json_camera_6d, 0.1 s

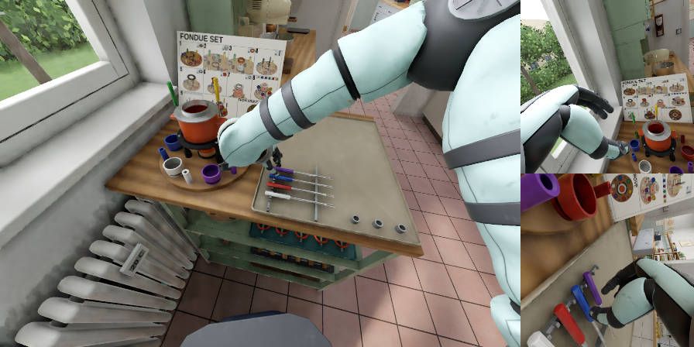R 51 -15 499, 45 65 61, 22 -75 63, 13, tips 13 22 104, 13 57 105, 5 37 62. L -253 -175 59, 35 24 90, 42 82 -39, 45, tips 12 -10 104, 20 -67 105, 6 -68 105. Base. Head -6 36. Camera 424, 3 -65 -76
{"right": {"position": [0.051, -0.015, 0.499], "rotation": [-0.865, 0.147, 0.480, 0.222, -0.746, 0.628], "gripper": 0.013, "thumb": [0.013, 0.022, 0.104], "index": [0.013, 0.057, 0.105], "middle": [0.005, 0.037, 0.062]}, "left": {"position": [-0.253, -0.175, 0.059], "rotation": [0.837, -0.514, -0.190, 0.418, 0.823, -0.385], "gripper": 0.045, "thumb": [0.012, -0.010, 0.104], "index": [0.020, -0.067, 0.105], "middle": [0.006, -0.068, 0.105]}, "base": [0.000, 0.000, 0.000], "head": [-0.111, 0.634]}

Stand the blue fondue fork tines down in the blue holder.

{"right": {"position": [0.053, -0.006, 0.505], "rotation": [-0.857, 0.160, 0.490, 0.223, -0.741, 0.633], "gripper": 0.013, "thumb": [0.013, 0.022, 0.104], "index": [0.013, 0.057, 0.105], "middle": [0.005, 0.036, 0.061]}, "left": {"position": [-0.252, -0.175, 0.059], "rotation": [0.837, -0.514, -0.190, 0.418, 0.823, -0.386], "gripper": 0.045, "thumb": [0.012, -0.010, 0.104], "index": [0.020, -0.067, 0.105], "middle": [0.006, -0.068, 0.105]}, "base": [0.000, 0.000, 0.000], "head": [-0.111, 0.634]}
